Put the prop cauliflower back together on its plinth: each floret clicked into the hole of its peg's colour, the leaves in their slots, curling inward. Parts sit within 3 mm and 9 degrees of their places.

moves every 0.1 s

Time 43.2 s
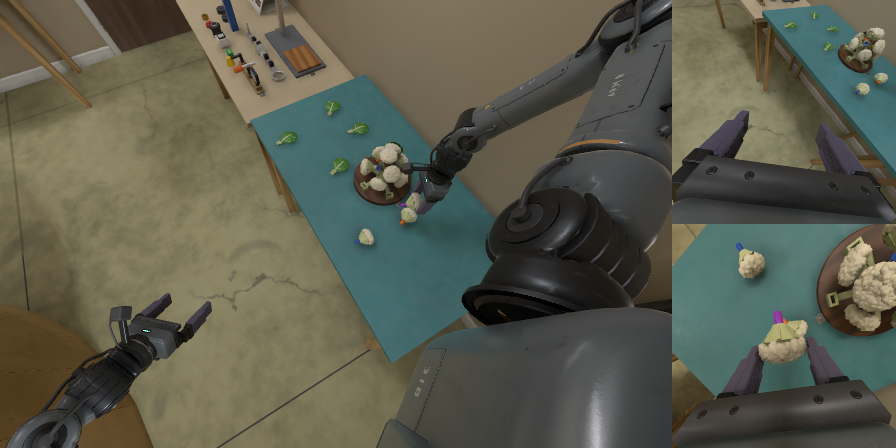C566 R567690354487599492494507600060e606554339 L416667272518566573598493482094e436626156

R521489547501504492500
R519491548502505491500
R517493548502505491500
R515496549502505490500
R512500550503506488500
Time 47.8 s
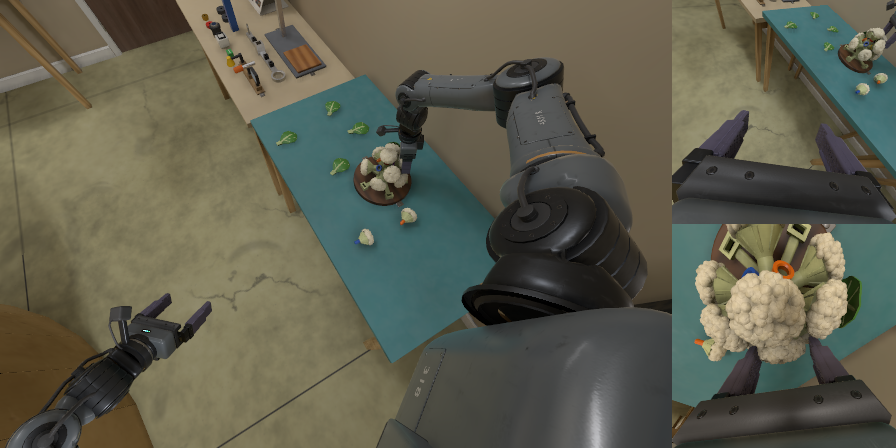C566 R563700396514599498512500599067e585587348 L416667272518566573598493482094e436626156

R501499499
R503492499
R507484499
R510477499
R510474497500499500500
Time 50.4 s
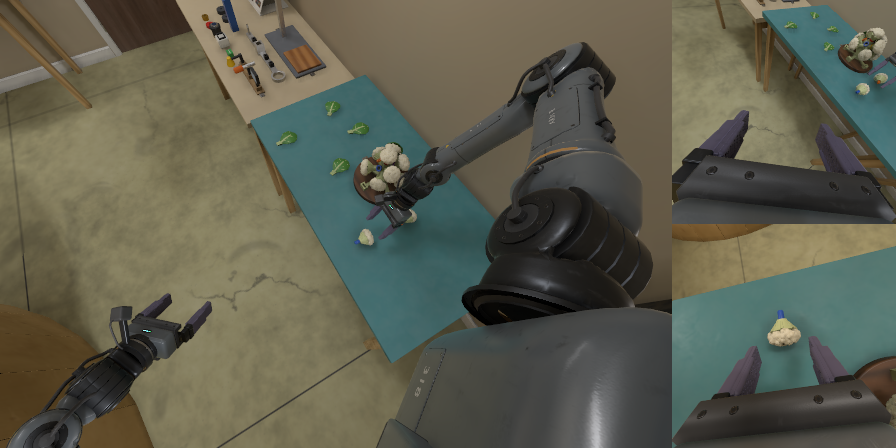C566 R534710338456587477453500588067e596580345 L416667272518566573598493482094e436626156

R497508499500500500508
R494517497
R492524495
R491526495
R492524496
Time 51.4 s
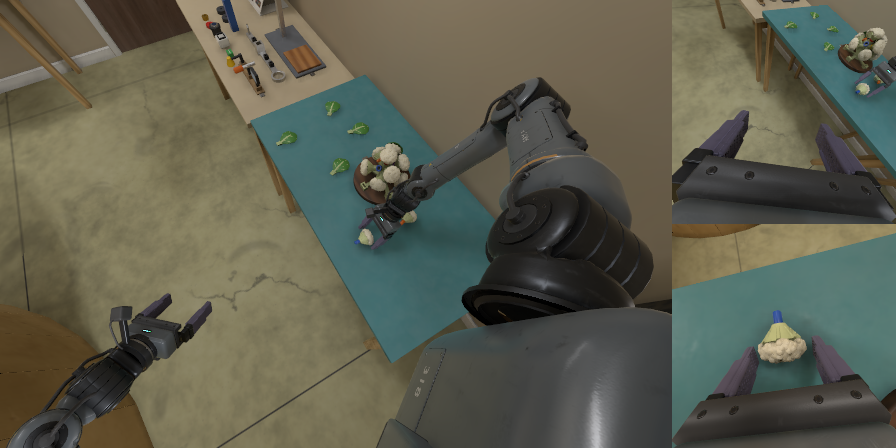C566 R529725335456587477453500588075e589594344 L416667272518566573598493482094e436626156

hold
R500500500
hold
hold
hold
R501500500
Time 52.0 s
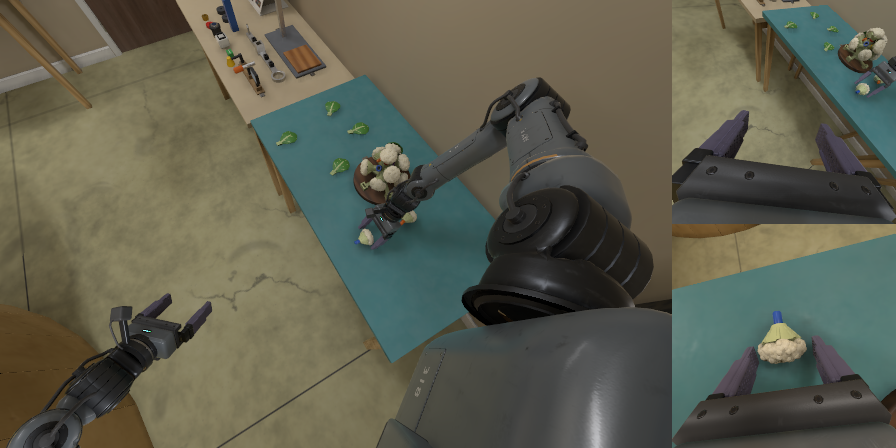C566 R529725335456587477453500588075e589594344 L416667272518566573598493482094e436626156

hold
hold
hold
R500500500499500500475
hold
hold
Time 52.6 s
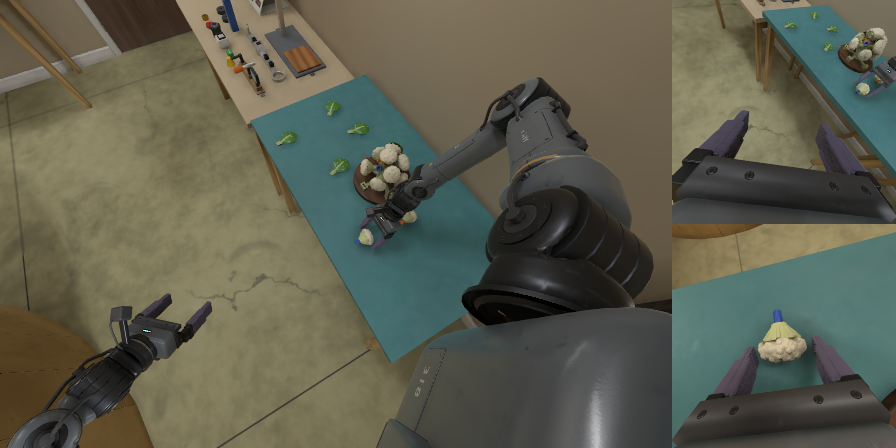C566 R530725335456586476453501588075e589594344 L416667272518566573598493482094e436626156

hold
hold
hold
R500495500
R500486500
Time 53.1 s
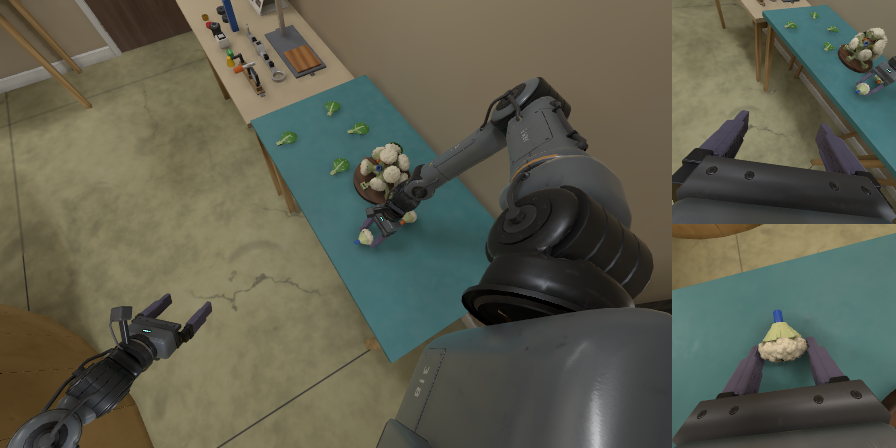C566 R530724335456586476453501588060e590593344 L416667272518566573598493482094e436626156

R499478502500503499500
R499473504497507498500
R498475506494513495500
R498481509491521492500
R496485510489526490500
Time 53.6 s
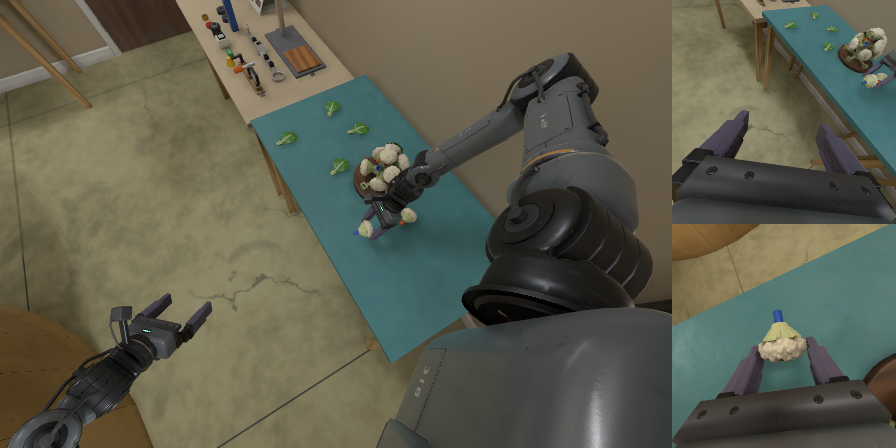C566 R529712338458588478473511596060e594583345 L416667272518566573598493482094e436626156

R496487511489527490500
R496488513489528490500
R496489514489528490500
R494488516490528490500
R494488517491529491500
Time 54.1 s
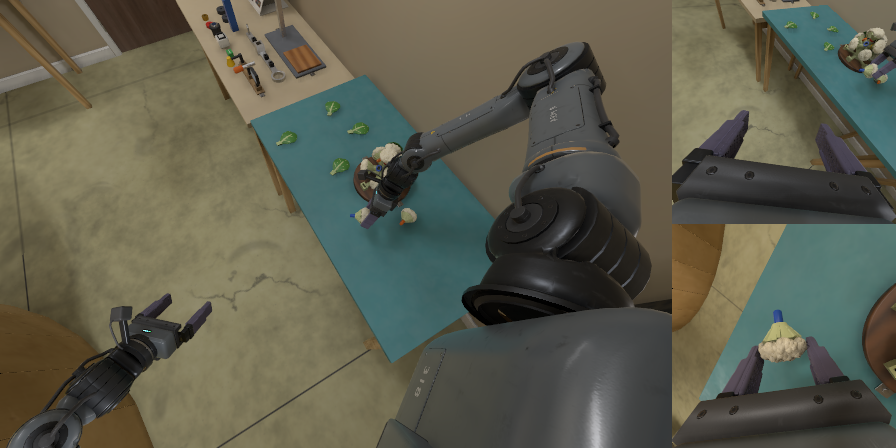C566 R526705345464591480529531591060e594580346 L416667272518566573598493482094e436626156

R494488518491529491500
R494488519491529491500
R494488519492530491500
R494488519492530491500
R493488520492530491500
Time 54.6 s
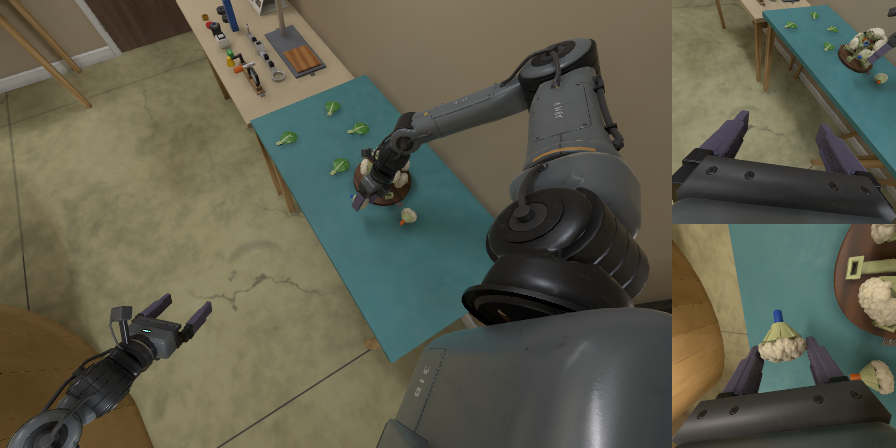C566 R523698356470594484577534554060e593578347 L416667272518566573598493482094e436626156

R493489519493530491500
R494489519493530492500
R494490519493530493500
R495490520494530492500
R495491519495530492500
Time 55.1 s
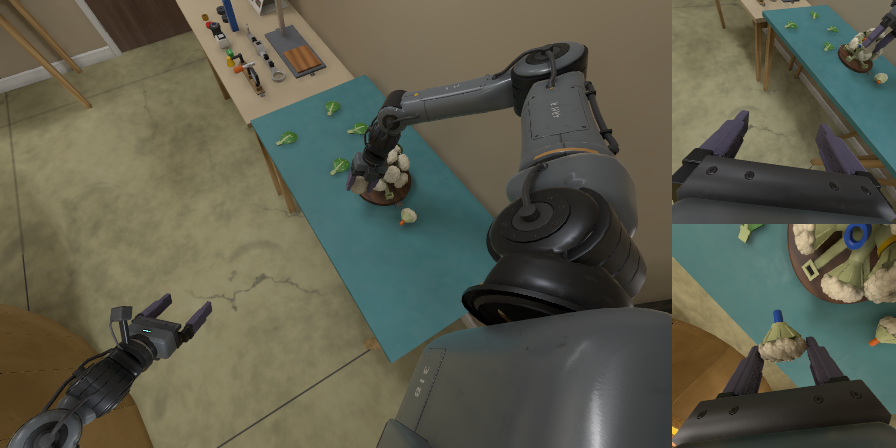C566 R520692367477596487597523498060e589580348 L416667272518566573598493482094e436626156

R495492517495530493500e491503503
R497493516495530493500e491501503
R498493516496531493500
R499495515496531493500
R500497514496531493500
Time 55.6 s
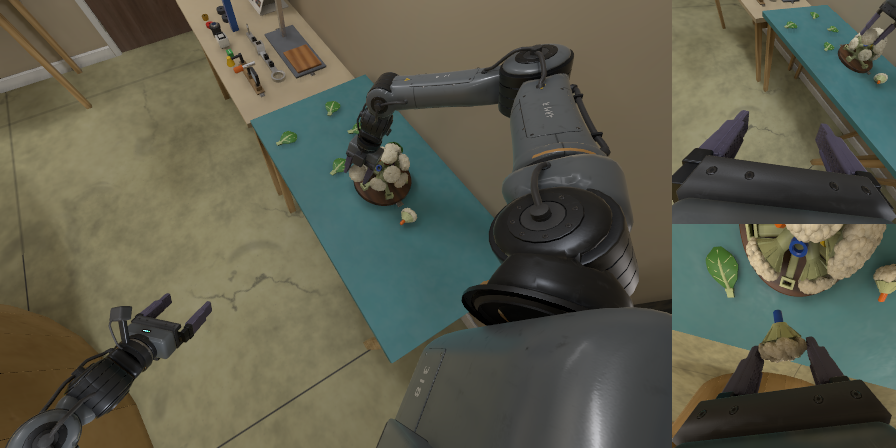C566 R518688376483598490581508442060e584582349 L416667272518566573598493482094e436626156

R501498514497530494500
R505502514498526495500
R511508515499519496500
R515512513499511498500
R516513510
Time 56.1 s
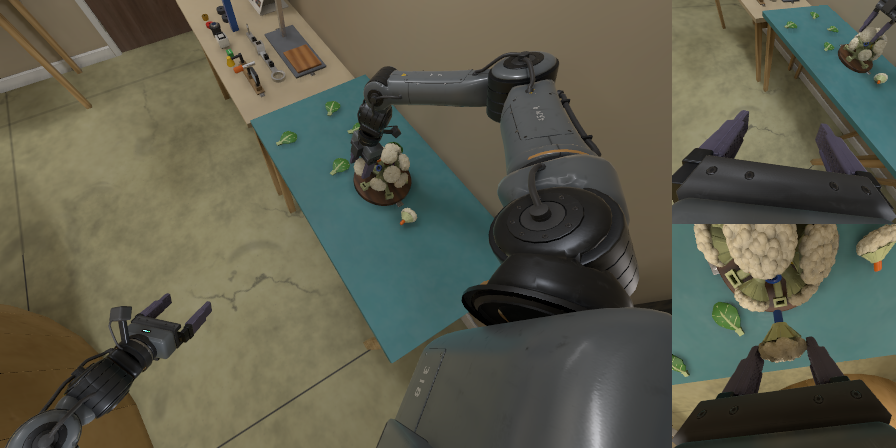C566 R522691383488599492550500414060e581585349 L416667272518566573598493482094e436626156

R512510507
R506505503
hold
hold
R500500501
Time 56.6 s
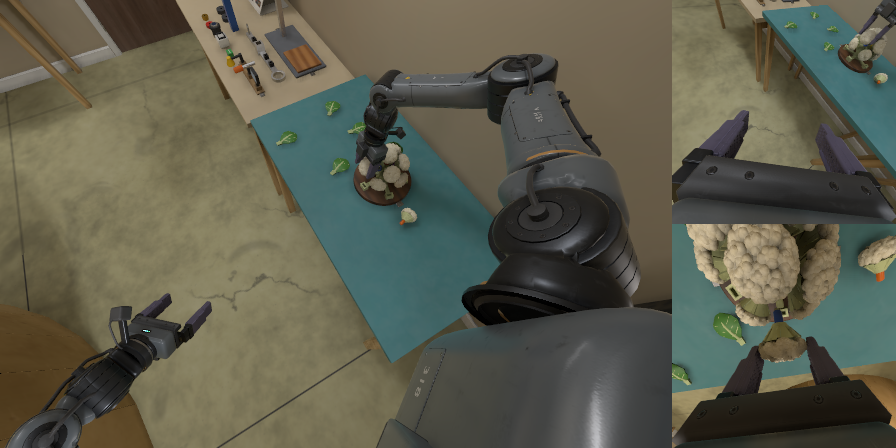C566 R526693385487599493550500413060e582586349 L416667272518566573598493482094e436626156

hold
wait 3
R499500499
hold
hold
hold
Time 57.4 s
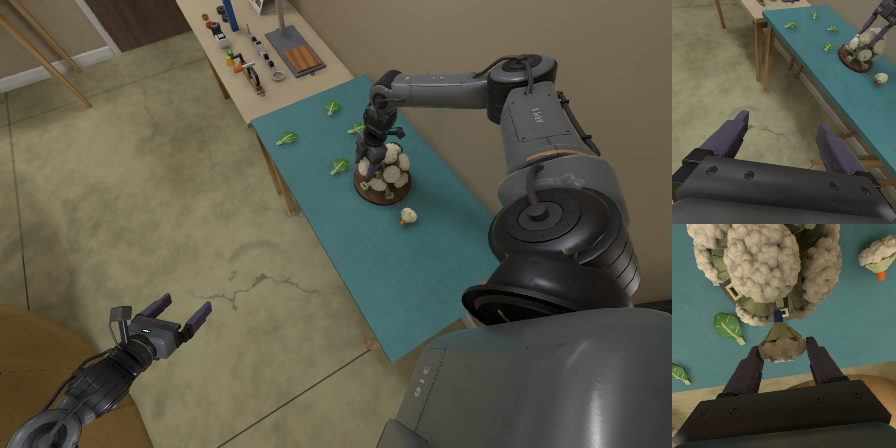C566 R525694385487599493550500413060e582586349 L416667272518566573598493482094e436626156

R503502501
R505503502500501499500
R506504503
R505505503501500500500
R506505503
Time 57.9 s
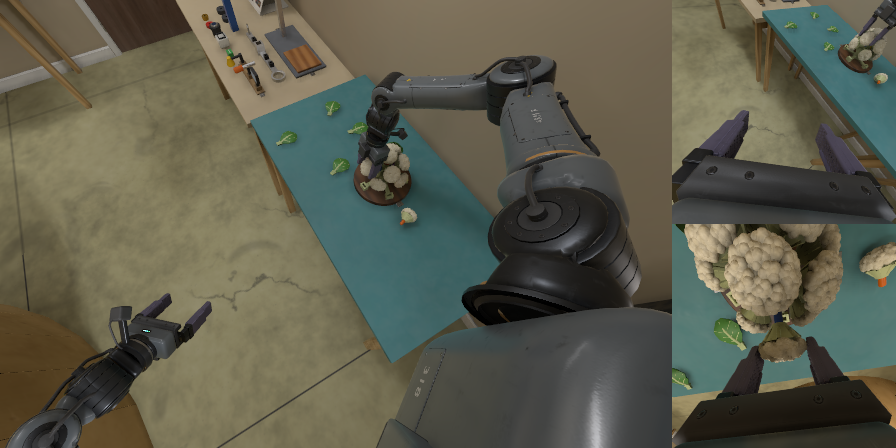C566 R529698389488599493549500413060e582589352 L416670275519566573598493481094e436628160

R506504503
R506504504
R505505503
R505505503
R506505503
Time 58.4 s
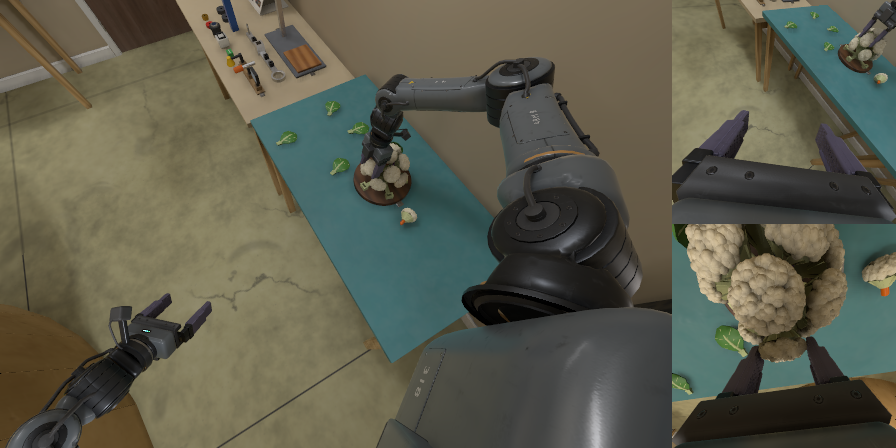C566 R531698388488599493549500413060e582587349 L416667272518566573598493482094e436626156

R510505503500500499500
R513505504500500497500
R516505504501501496500
R521507506501502496500
R522507506
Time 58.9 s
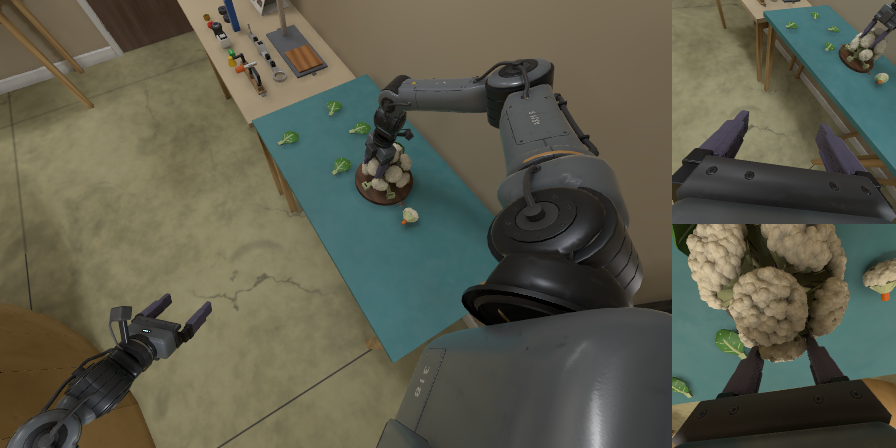C566 R534702392488599493549500413060e583590352 L415669275519566573598493481094e436628160

R523507506
R523507506502502495500
hold
hold
hold
R512503503501501497500
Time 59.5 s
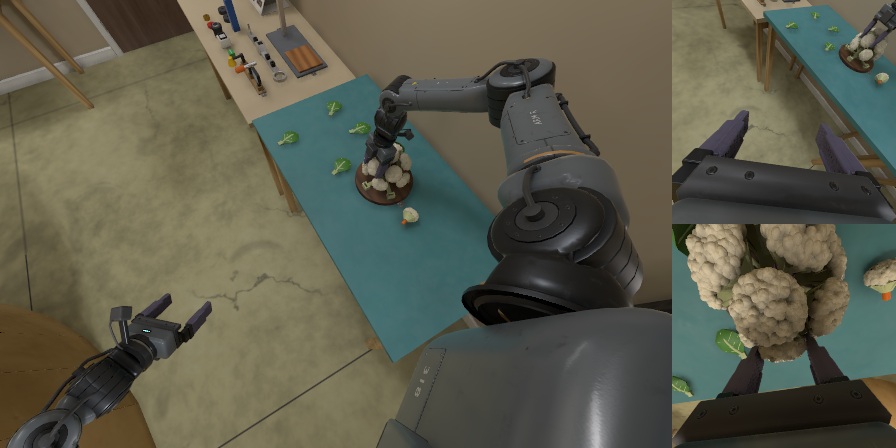C566 R534702392487599493549500413060e584590352 L415669275519566573598493481094e436628160

R502500501500500499500
R501500500
R501500500
hold
hold
R502500500500500499510
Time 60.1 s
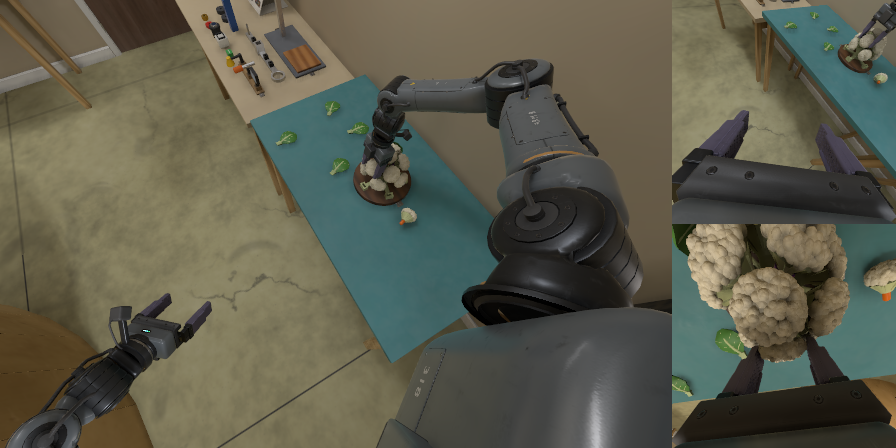C566 R532699389487599493550501413060e582588349 L416667272518566573598493482094e436626156

R501500500500500499507
hold
hold
hold
hold
R499498500
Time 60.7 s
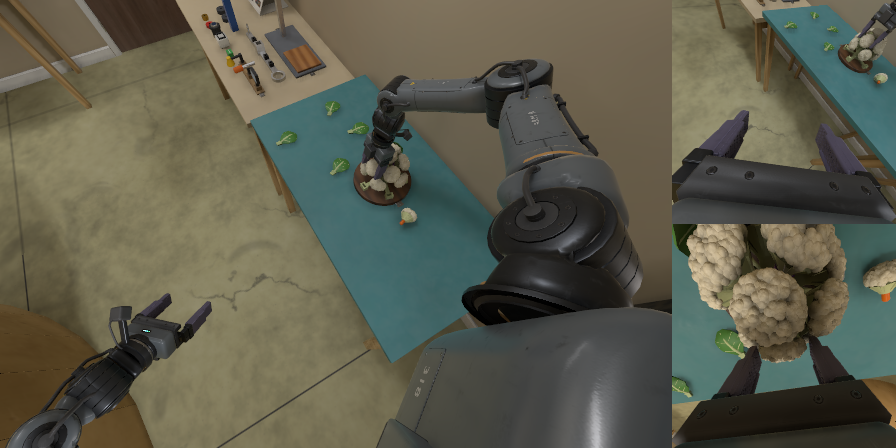C566 R532699389488599493550500413067e582588349 L416667272518566573598493482094e436626156

R496491498
R493482496
R491476495
R492473493
R498471486498499501500
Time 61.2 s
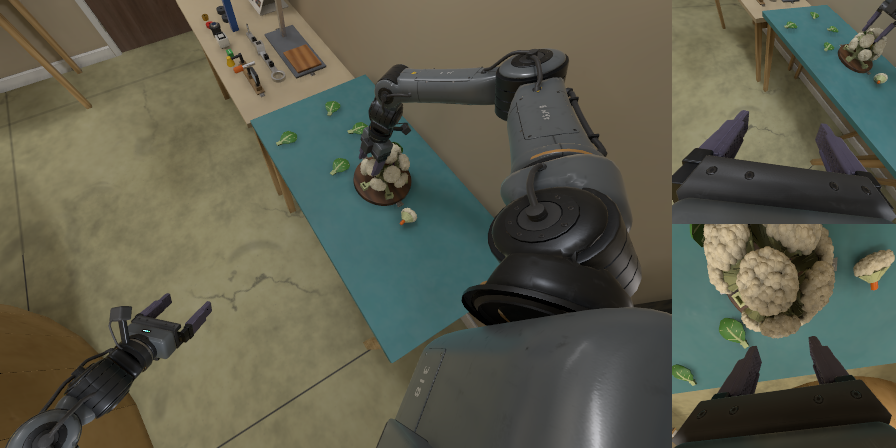C566 R529689386488599494550500413067e585583349 L416667272518566573598493482094e436626156

R508471479497497503500
R521477471496495504500
R532484465494494505500
R538490463494494506500
R541494464495495506500
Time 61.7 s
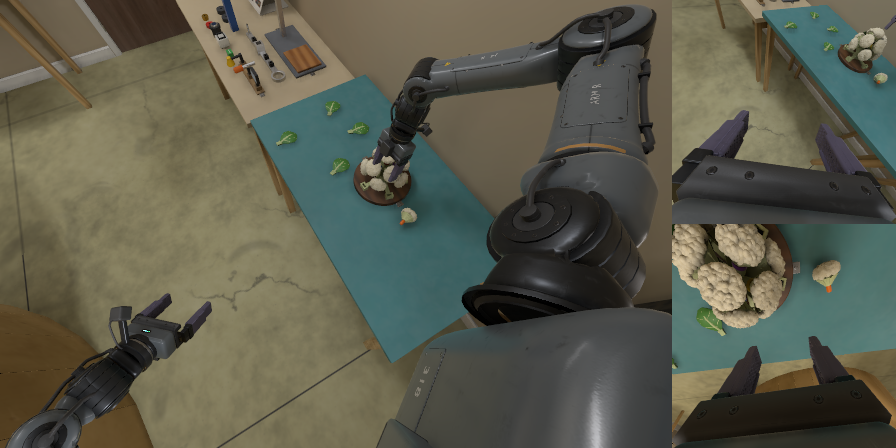C566 R541678370482597485557498418067e600564344 L416667272519566573598493482094e436626156

R543501466495495505500e520470485
R544507470495495505500e516479487
R543515476495494506500
R543523482495494507500
R535533492495494507500
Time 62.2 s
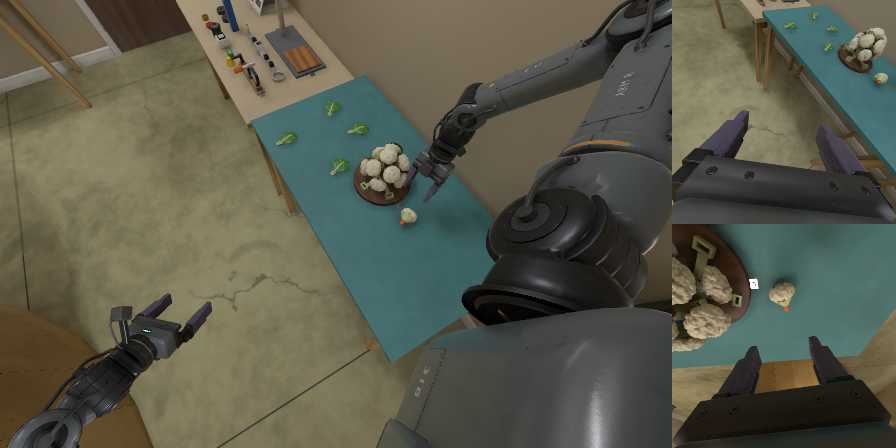C566 R565684355473593474566497425067e607554339 L416667272519566573598493482094e436626156

R526541502495494507500
R513544510496495507500
R504541514497496505500
R499533511498497503500
R497524506499498502500
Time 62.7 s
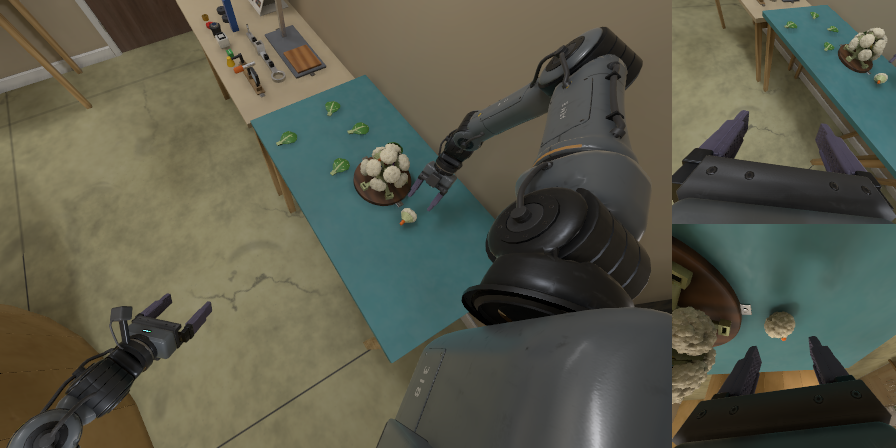C566 R572706359466587464573500431067e598575344 L416667272518566573598493482094e436626156

R497513503
R499505501
R500501501
hold
hold
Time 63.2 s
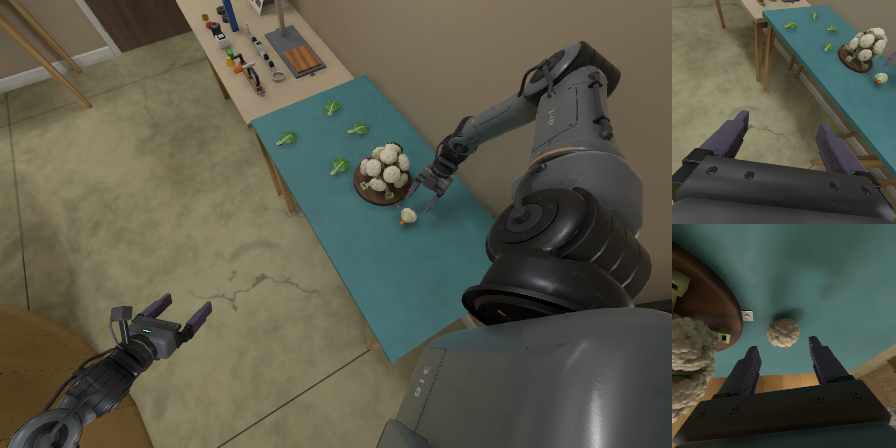C566 R571709360466587463573500432067e597579345 L416667272518566573598493482094e436626156

R498509498500500500508
R496518496
R493525494
R493527494
R494525494
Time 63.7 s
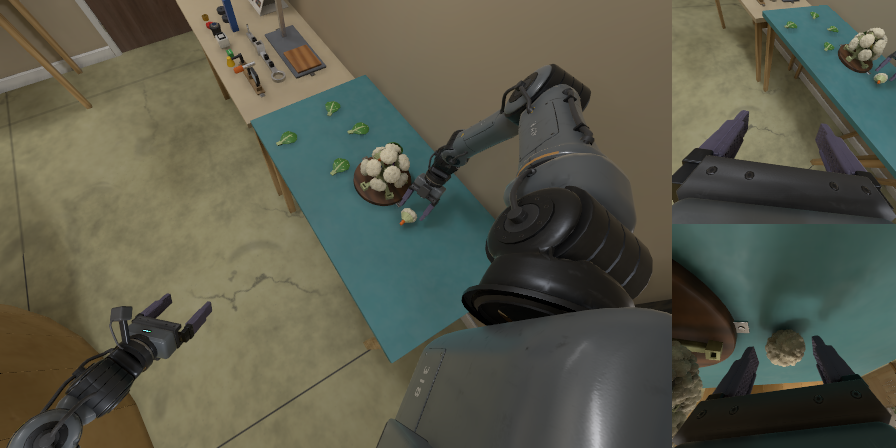C566 R569721358466586463573500432075e593588344 L416667272518566573598493482094e436626156

R496520495
R497512497
R499505499
hold
hold
hold
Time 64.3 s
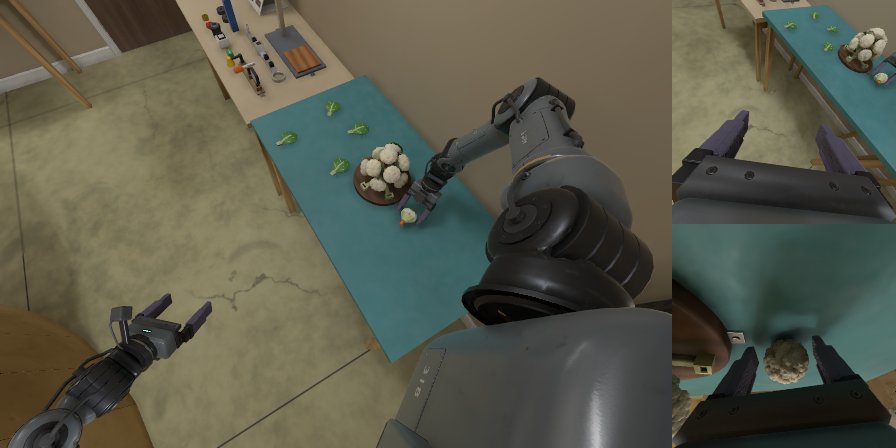C566 R568725357466587463573500432075e591593344 L416667272518566573598493482094e436626156

R500500500500500500475
hold
hold
hold
hold
hold
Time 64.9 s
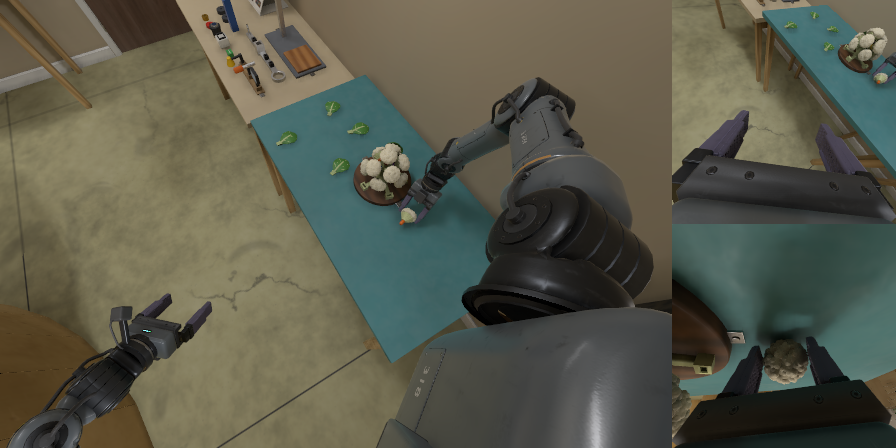C566 R568725357466587463573500432060e591593344 L416667272518566573598493482094e436626156

R500494500
R499485500
R498476498501499500500
R497470491502498500500
R491467482504494501500
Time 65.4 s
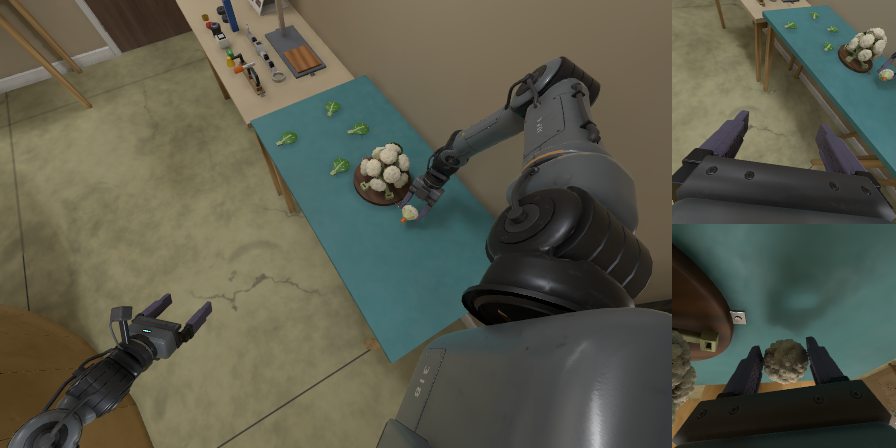C566 R567718358466587465574501432060e596585348 L416670275519566573598493481094e436628160

R483466473507489502500
R475466470509485503500
R469467473511482504500
R464468480513481503500
R459469490513480502500
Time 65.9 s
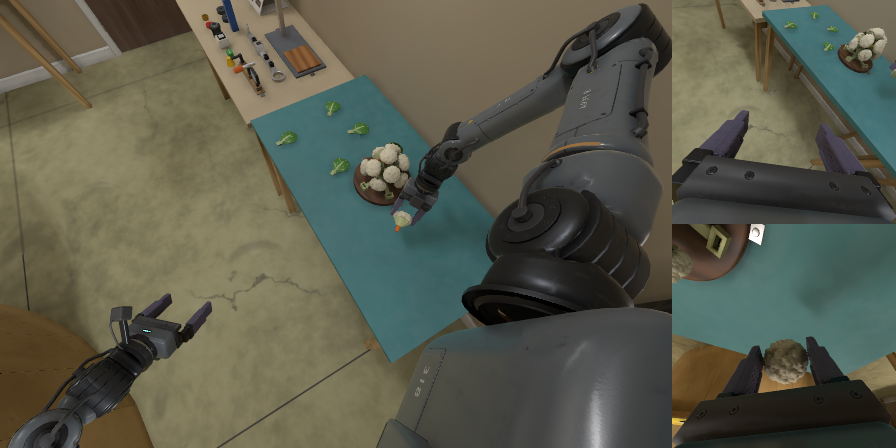C566 R552697341471592474590516458060e602564343 L416667272519566573598493482094e436626156

R456472503512479502500
R456476516512479502500
R459480527512480501500
R463485536510481500500
R468489543509483499500
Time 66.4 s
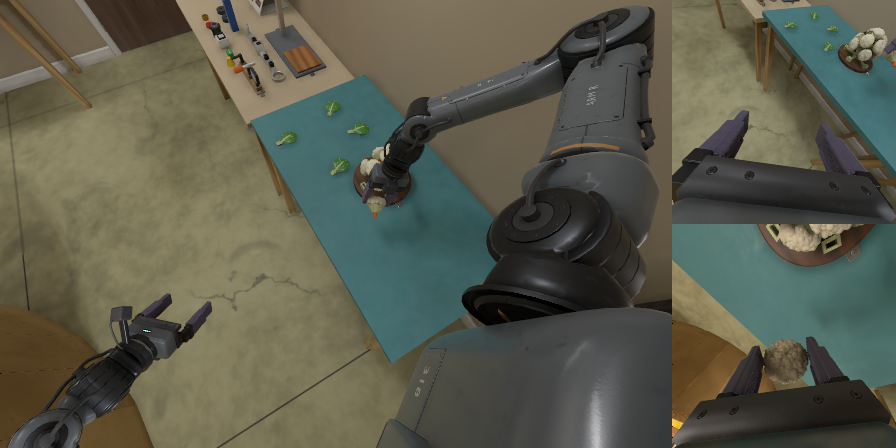C566 R530685352477596485597523501060e599568345 L416667272518566573598493482094e436626156

R472492547509484499500
R477495550509484499500
R481497552509484499500
R486499553509484499500
R490501555508484498500e471516507
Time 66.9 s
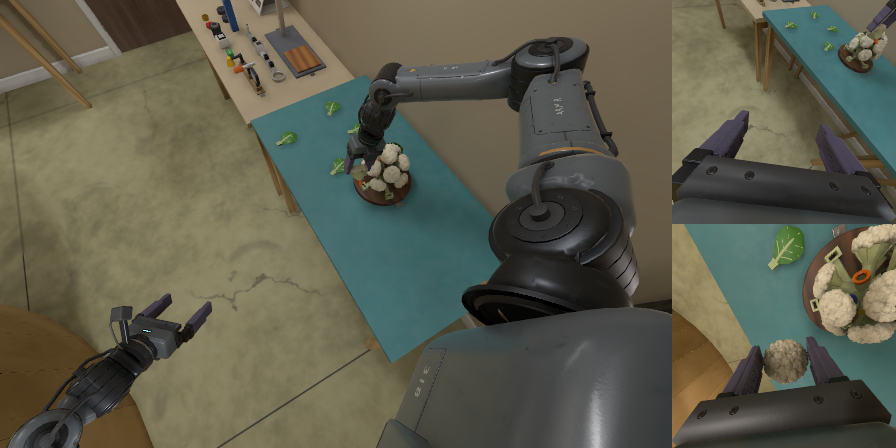C566 R518682379482598495592519534060e586580349 L416667272518566573598493482094e436626156

R494503556508484497500
R498504556509483497500
R505507555509481496500
R511510554509481496500
R516513543508483496500
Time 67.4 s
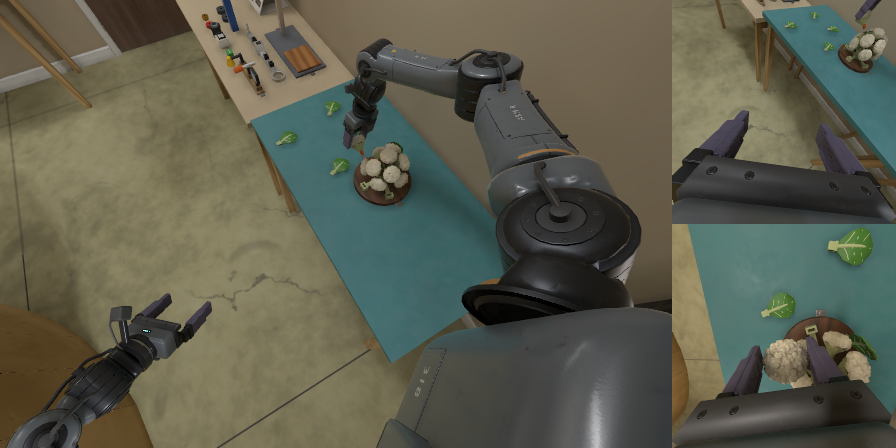C566 R518685410488599504576506565060e566587352 L416667272518566573598493482094e436626156

R521517525506488497500
R522518509504493498500
R520517496
R513512492
R506506495
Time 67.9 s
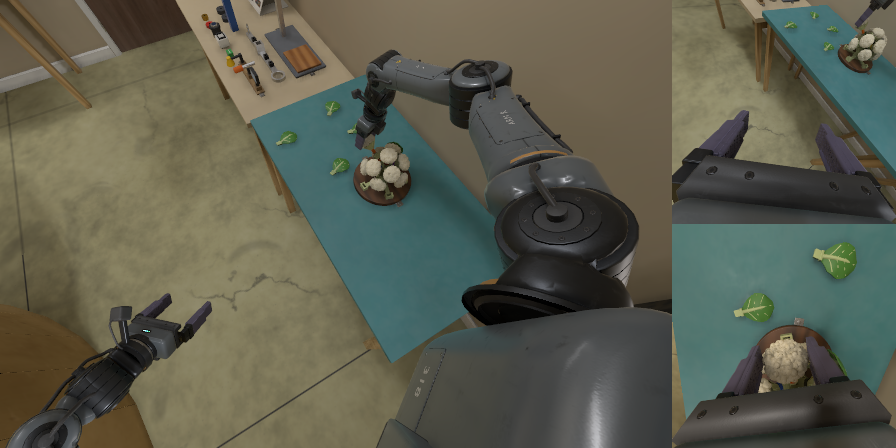C566 R528693414491599509567500574060e567590351 L416667272519566573598493482094e436626156

hold
R500500500
hold
hold
R502502498
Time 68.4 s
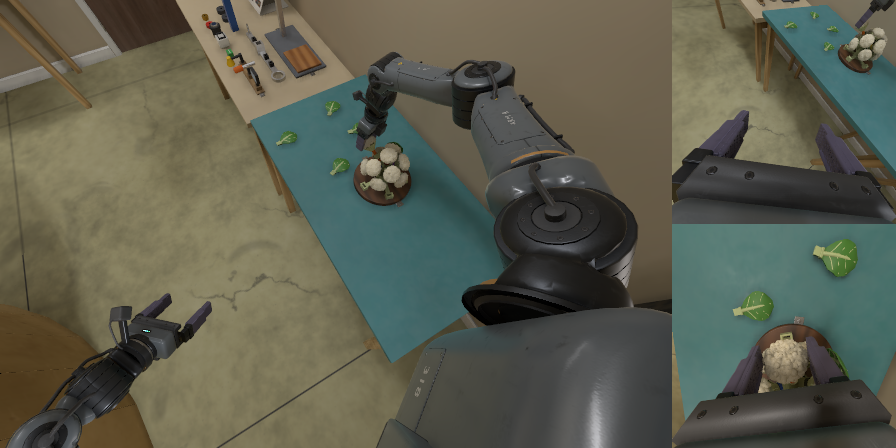C566 R528694414490599509567500574060e568590351 L416667272518566573598493482094e436626156

R505504496
R507506495
R506505496
R505505496
R504505495
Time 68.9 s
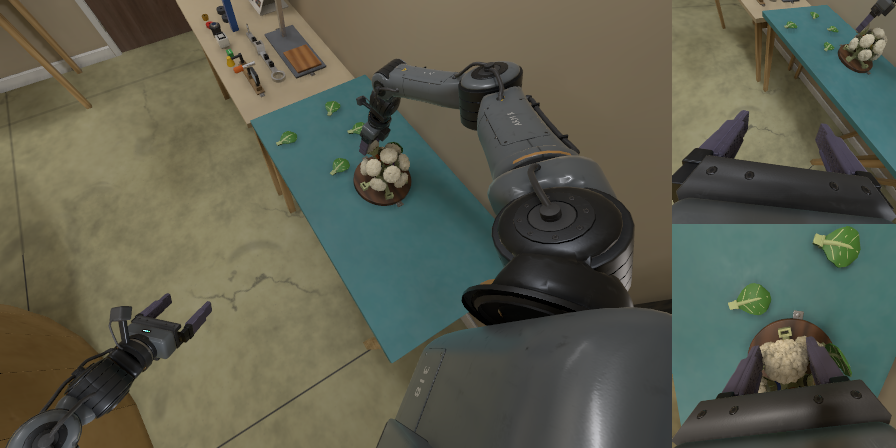C566 R531697411490599509567500574060e571590350 L416667272518566573598493482094e436626156

R504505496
R505505496
R505505496
R505505495
R507506493499500499500
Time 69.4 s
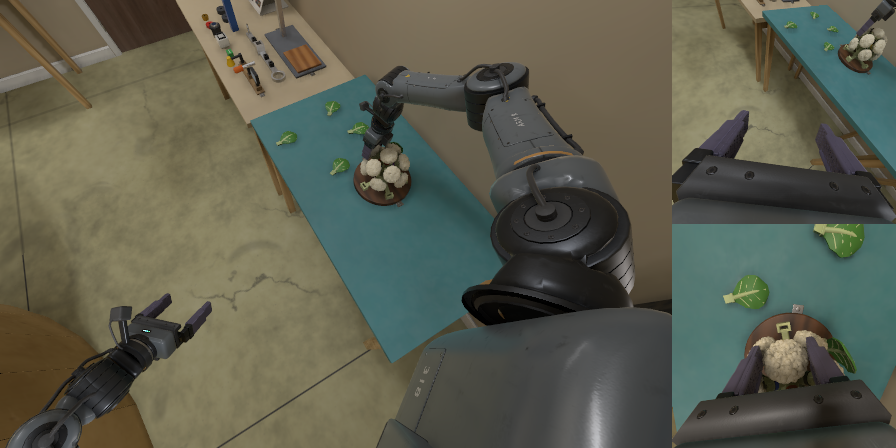C566 R534700409490599509567500574060e574590350 L416667272518566573598493482094e436626156

R510507492498500498500
R514510489497500497500
R517513486497500496500
R518513485
R518514485496500495500
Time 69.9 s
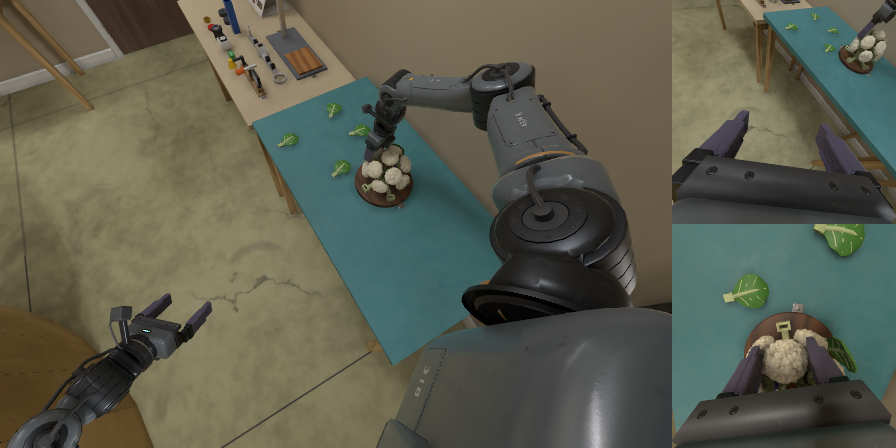C565 R536703411490599509568500574060e577592352 L415669276519566573598493481094e436629159

hold
hold
R509507492498500497500
R502502498500500499500
R500500500500500500500
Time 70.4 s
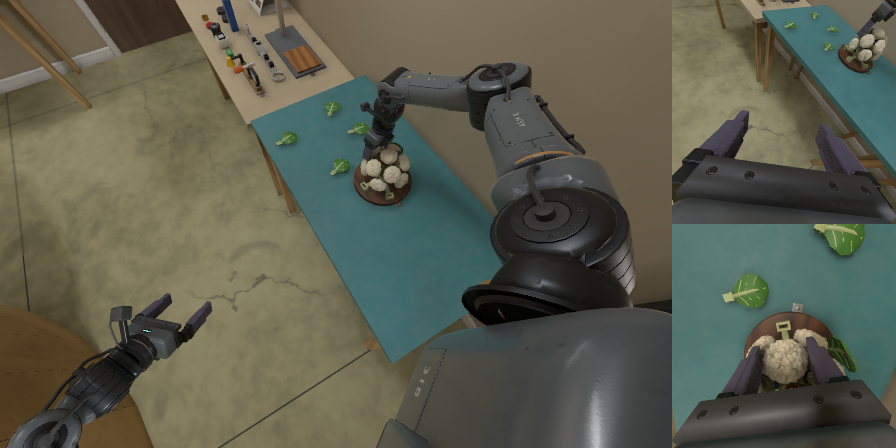C566 R535702412490599509568500574060e576593353 L416670275519566573598493481094e436628159

hold
hold
R502500499500500500510
R501500499500500500507
hold
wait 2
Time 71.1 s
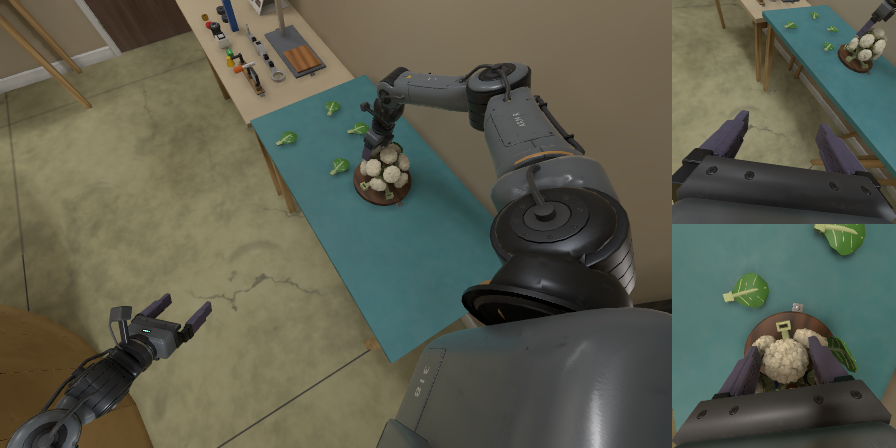C566 R534700408490599509567500574067e575590350 L416667272518566573598493482094e436626156

hold
R500499501 L500499500
R498491503 L502492498
R494482506 L505483495
R492476508 L508473491
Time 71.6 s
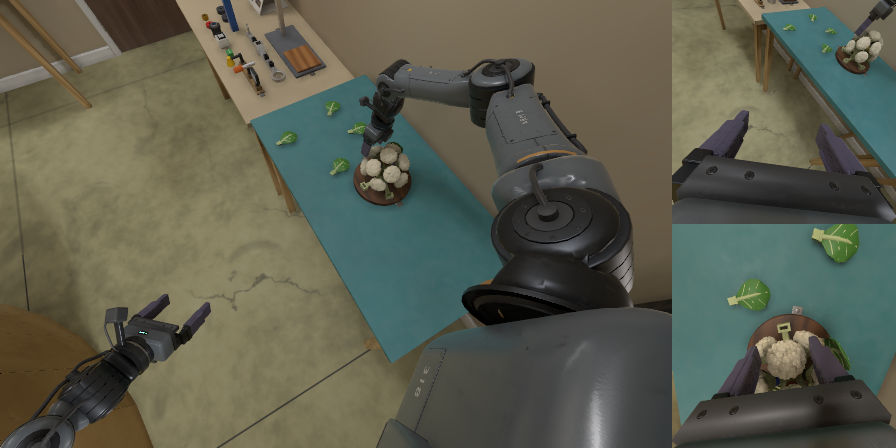C566 R533694410490599509567500574067e575588350 L417662270518566573598493482094e436625154

R491473507500501500500 L510464487
R491467503503506501500 L511458485
R492463498505512503500 L512457485e490485486
R497461489508519505500 L513457485e486478484
R498460480511524507500 L512458485e483471482
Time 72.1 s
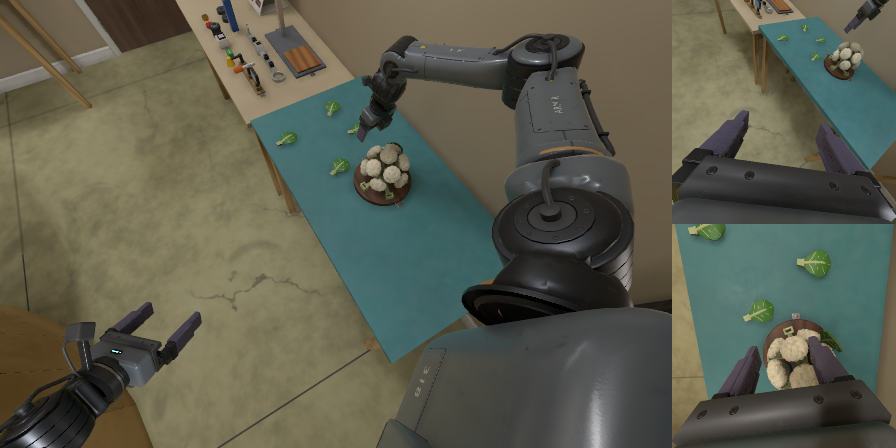C566 R530677412488597522583497556067e586581352 L424641266518566573598493481094e431620150

R499460473511525509500 L511461486e485471484
R499460468510524510500 L510465488e487473486
R500460466510523511500 L508472491e490479490
R501461465509522512500 L505479493
R501461466509522514500 L503488496
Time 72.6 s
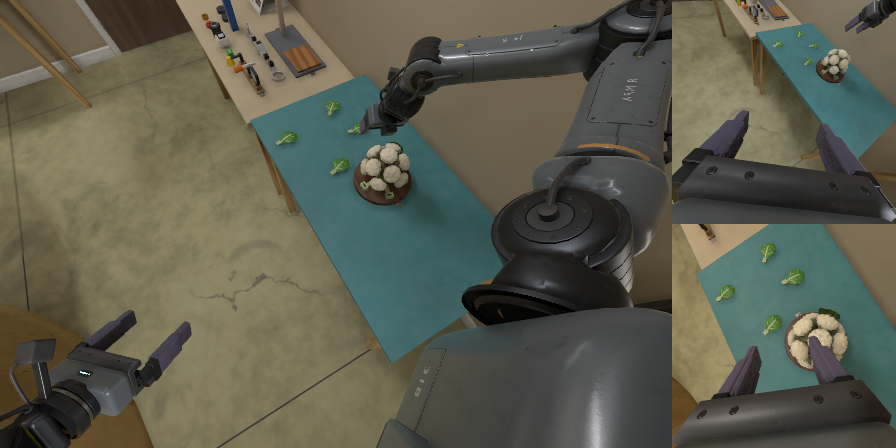C566 R530652391484587547598509515067e604560341 L428622256518566573598493482094e425605139

R501461467510522515500e521482483 L502495499
R501466469509521516500e517490486
R501472474509520517500 L500500500
R501479482507516514500
R500486488505511510500
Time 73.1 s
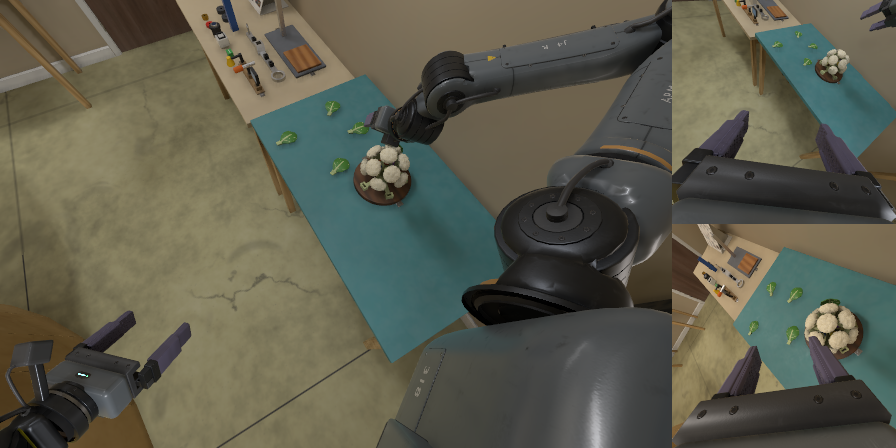C566 R531636377482573566592537485067e613553334 L428622256519566573598493482094e425604139

R500492494503506506500
R500497498501503503500
hold
hold
hold
B500500501
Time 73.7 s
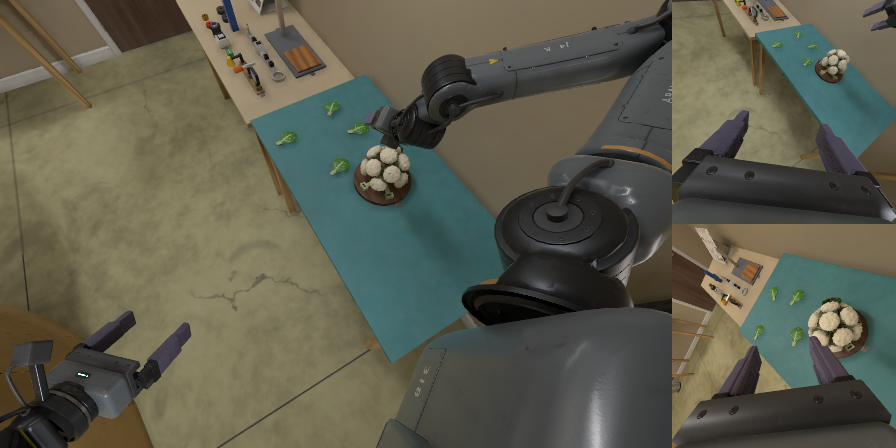C566 R531635376482571568589541481067e613553334 L428622256519566573598493482094e425604139

B504497508
B512490523
B522483539
B530478553
B535474562
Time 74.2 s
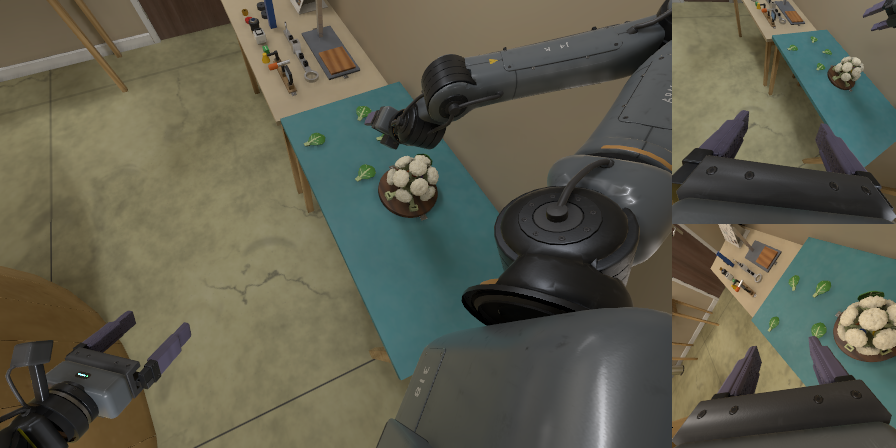C566 R522635383480571568590541483067e609553338 L423622261517566573598493484094e421604144

B536473565
B534474562
B531477556
B525481545
B516488530
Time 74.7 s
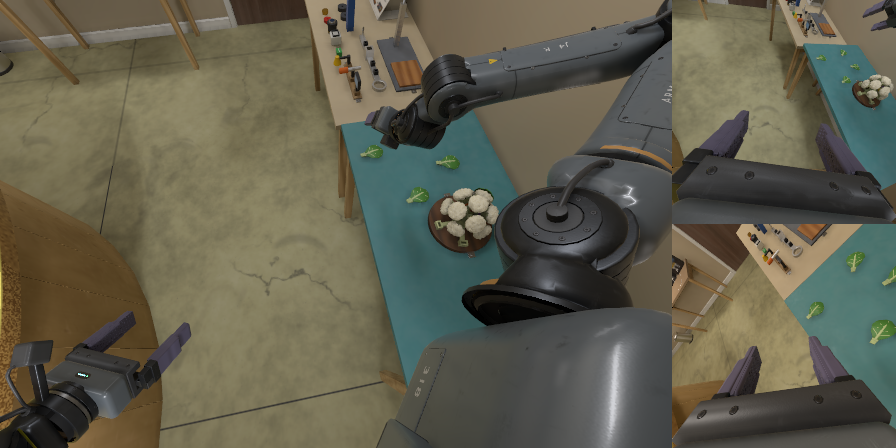C566 R525636380481571568589541482067e610555336 L424624260518566573598493482094e420606143

B506495513
hold
hold
hold
hold
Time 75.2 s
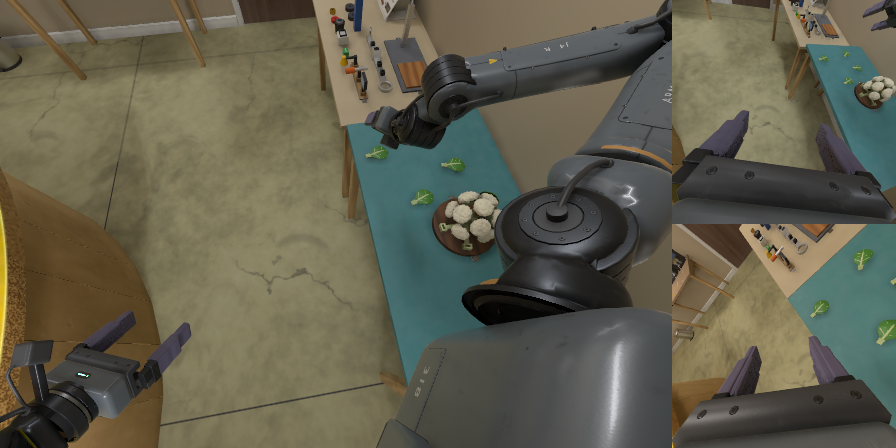C566 R528636379482571568589541481067e610555336 L425624260519566573598493481094e420606143

hold
R500501500 L500501500
R500503500e500503500 L500503500e500503500
R500507500e500508500 L500507500e500507500
R500511500e500512500 L500511500e500512500
R500515500e500515500 L500515500e500515500
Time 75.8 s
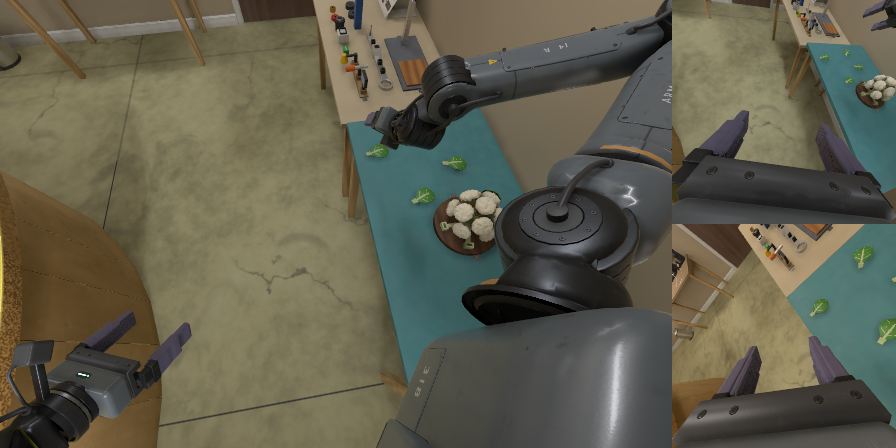C565 R528637382482571568589541481067e610554339 L425625262519566573598493481094e421606145

R500518500e500518500 L500519500e500518500
R500521500e500520500 L500522500e501520499
R500524500e499519501 L500523500e501521499
R500522500e499519501 L500522500e501521499
R500521500e500520500 L500522500e501521499
